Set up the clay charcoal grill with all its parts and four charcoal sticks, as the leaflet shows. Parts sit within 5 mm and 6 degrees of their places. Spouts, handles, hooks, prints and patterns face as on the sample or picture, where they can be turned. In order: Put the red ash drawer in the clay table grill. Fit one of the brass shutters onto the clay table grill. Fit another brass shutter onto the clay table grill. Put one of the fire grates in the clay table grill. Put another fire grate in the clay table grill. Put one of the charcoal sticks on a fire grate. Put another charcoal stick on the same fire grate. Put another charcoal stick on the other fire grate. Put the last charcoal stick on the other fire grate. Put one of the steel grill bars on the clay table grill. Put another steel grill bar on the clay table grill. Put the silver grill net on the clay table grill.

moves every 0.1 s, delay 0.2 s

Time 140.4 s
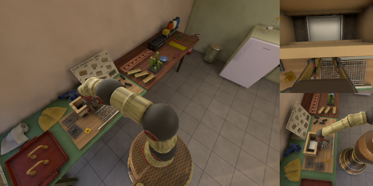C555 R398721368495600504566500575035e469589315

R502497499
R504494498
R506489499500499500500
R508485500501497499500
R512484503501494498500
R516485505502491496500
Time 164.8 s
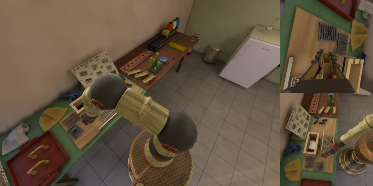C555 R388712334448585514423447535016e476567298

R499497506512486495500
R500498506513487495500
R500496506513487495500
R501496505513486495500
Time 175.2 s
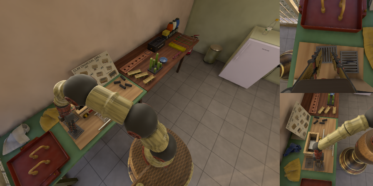C555 R364712320481594472417499555032e449577308

R501520500500500501500
R502512500
R502506499
hold
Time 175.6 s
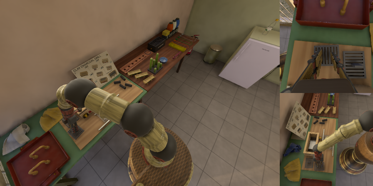C555 R364722320481594471416500555032e446584310

hold
hold
R501498500500500500468
hold
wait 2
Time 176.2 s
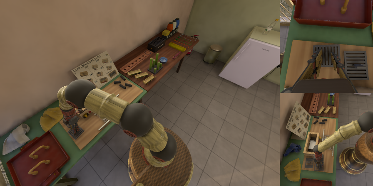C555 R364725320480594471416499555032e445585310

hold
hold
hold
hold
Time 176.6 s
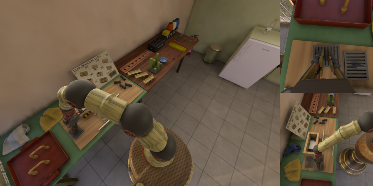C555 R364725320480594471416499555012e445585310

hold
hold
R502496500
R502493500
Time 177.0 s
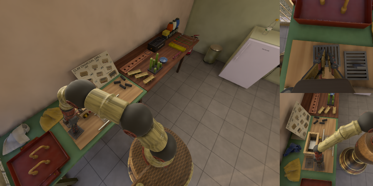C555 R364725320480594471416499555007e445585310

R501485501
R501476502500501500500
R501467504500503500500
R502457506501506499500
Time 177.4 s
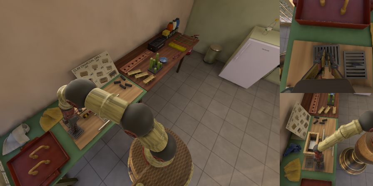C555 R364721320480594471417499555007e446583309

R502450509501508498500
R502448512501511497500
R503455515501513497500
R503462517502515497500
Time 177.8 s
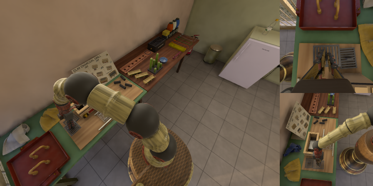C555 R364705323480594474422500563007e451573308

R504474518502517497500
R503484520502518497500
R504493520502519497500
R504496520502519498500
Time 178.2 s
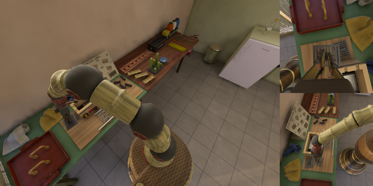C555 R365692330479596481438502579007e457565306

R505496520502519498500
R505496520502519499500
R505497520502519499500
R505498521502520500500
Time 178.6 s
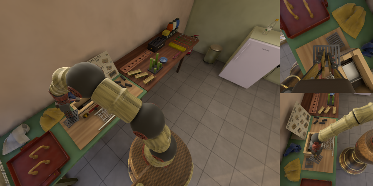C555 R367691338478597489462502592007e459563307

R504497521502520500500
R504497520501519500500
R505497520501519500500
R505498520502519501500
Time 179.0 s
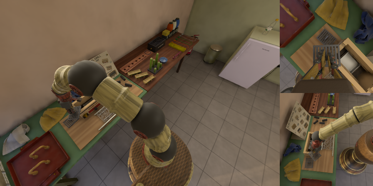C555 R368691347477597498489500599007e460563308

R505497520502519502500
R505497520502520502500
R505497520501520502500
R505497520501519503500
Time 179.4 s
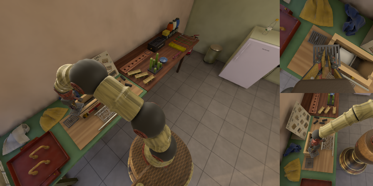C555 R370691355476597506516498599007e461562309

R504497520502519504500
R505497520502519504500
R505498519501518504500
R504500518501517504500
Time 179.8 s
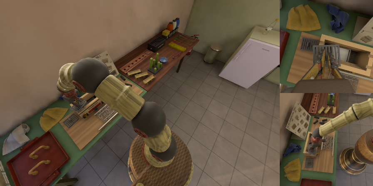C555 R371691363474596515543498590007e462562311

R504503515501514503500
R503505511501511503500
R502505507500507502500
R502505503
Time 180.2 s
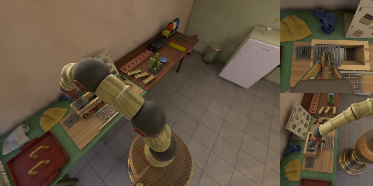C555 R372693371474594521562499578007e461564312

R502503501500501500500
hold
hold
hold
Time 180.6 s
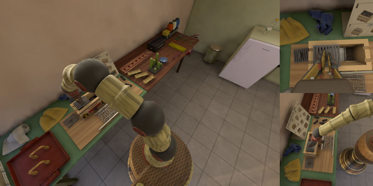C555 R372696372474594523566500575007e461565313

hold
R501499499
R501500499501500501500
R501503499
R501506499
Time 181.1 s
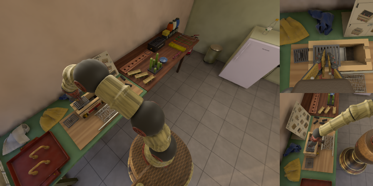C555 R372696372474594523566500575007e460565313

R501512499
R501517499
R502522499
R502523499
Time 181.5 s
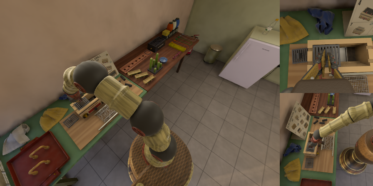C555 R372701372474594523566500575007e459567314

R503522498
R502516499
R502509499
R502503499
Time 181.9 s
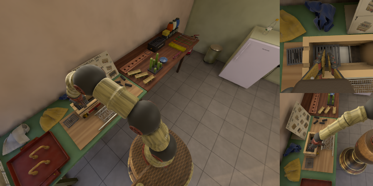C555 R372711371473594523566500575007e456573315

hold
hold
R502500499500500500537
hold
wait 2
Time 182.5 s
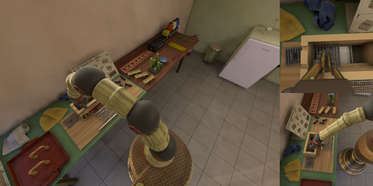C555 R372713371473593523566500575007e455575316

hold
hold
hold
hold
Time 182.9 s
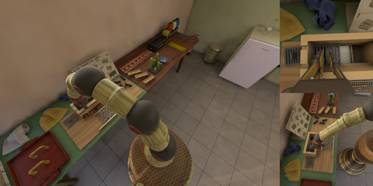C555 R372713371474594523566500575020e455575316

hold
hold
R501496500
R501494500
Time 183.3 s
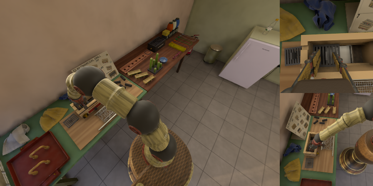C555 R372713371473593524566500575044e455575316

R501488500
R502483500
R501476499
R500473498
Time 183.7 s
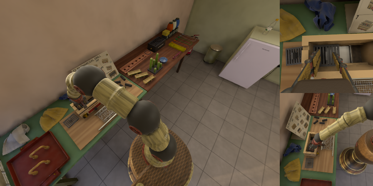C555 R372711371473593524566500575044e455574316

R496471495
R492475490500499500500
R485481483500498500500
R478486475500497500500
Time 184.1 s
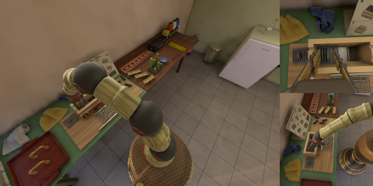C555 R371700370473593524566500575044e458568313

R473493469499497499500
R471501465499497499500
R471510465500497500500
R473517467500496501500
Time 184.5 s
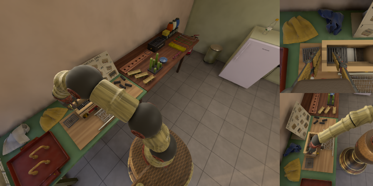C555 R361696359473594522563500578044e455567308

R477520473
R483521479499497500500
R489519485
R493513490
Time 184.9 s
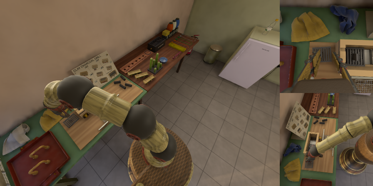C555 R350704347473594521560500580044e448573304

R497506494
R500501497
hold
hold
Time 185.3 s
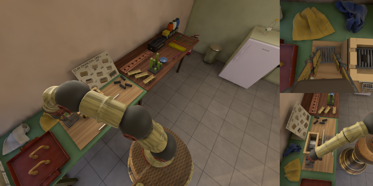C555 R347709343473594520559500581044e444578303

R501504500500499501485
R501511499
R501520499
R500525499
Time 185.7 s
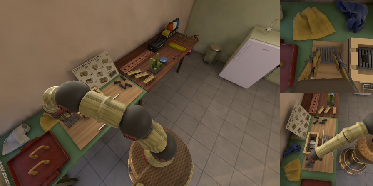C555 R346711343472594520558500582044e443579303

R501526499
R501520500501500501500
R502511500
R502505499
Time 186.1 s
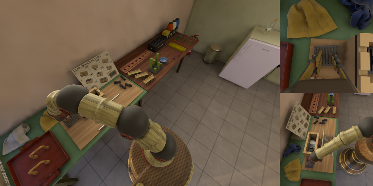C555 R346721343472594520558500582029e440585304

hold
hold
hold
R502499500500500500471
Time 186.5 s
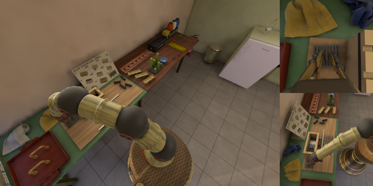C555 R346724343471594520558500582029e439588304

hold
hold
hold
hold
hold
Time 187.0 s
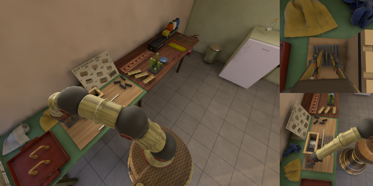C555 R346724343471594520558500582025e439588304

hold
hold
hold
hold
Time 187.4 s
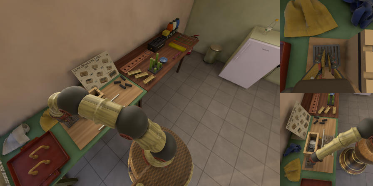C555 R346724343471594520558500582007e439588304

R501497500
R501494500
R501490500
R501482500
R501474500
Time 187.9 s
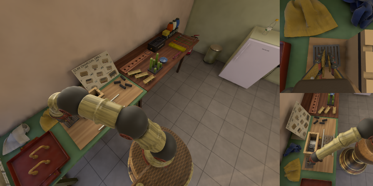C555 R347724343472594520558500582007e439588304

R501462500
R501455500
R500448500
R501447501
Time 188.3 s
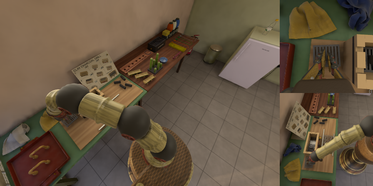C555 R347716343471594520558500582007e442582303

R505449506
R511456512500501500500
R519468521
R525477528500502500500
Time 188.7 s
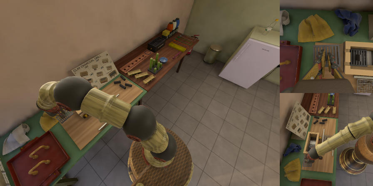C555 R347695344471594521558500582007e449570301

R532487535500502500500
R535493539500503500500
R538497541
R538498542500503500500
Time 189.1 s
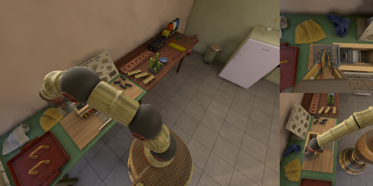C555 R356686354471594521560500580007e457564304

R539497542500503500500
R539498542500503499500
R538498541501502499500
R535499540501502500500
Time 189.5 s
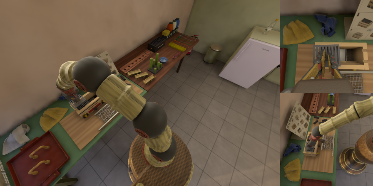C555 R371686371472594521562501578007e464561311

R531505534501502500500
R526510527500502500500
R519515518
R512514511501501500500
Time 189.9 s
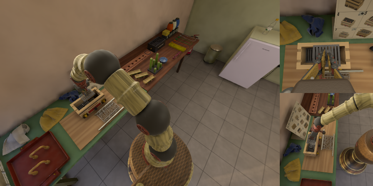C555 R385687387473594523565500576007e470560318

R506511505
R503507501
R502503500
hold
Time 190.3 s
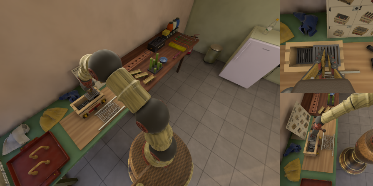C555 R390694392474594523566500575007e470563322

hold
hold
R501498499
R501500498
R501503498
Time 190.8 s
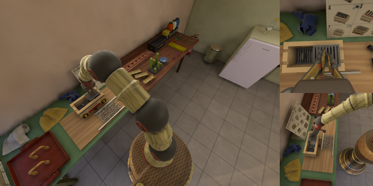C555 R391695393474594523566500575007e470564322

R501506498500501500500
R501511499
R501517499
R502522499
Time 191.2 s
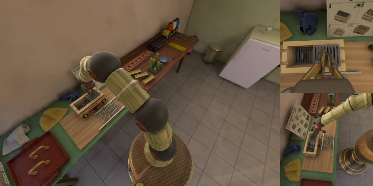C555 R390698392474594523566500575007e469565323

R503525499
R503522500
R503517500
R503509499
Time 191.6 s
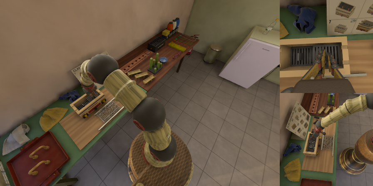C555 R390707392474594524566500575007e466570325

R503503499
hold
hold
R502499499500500500537
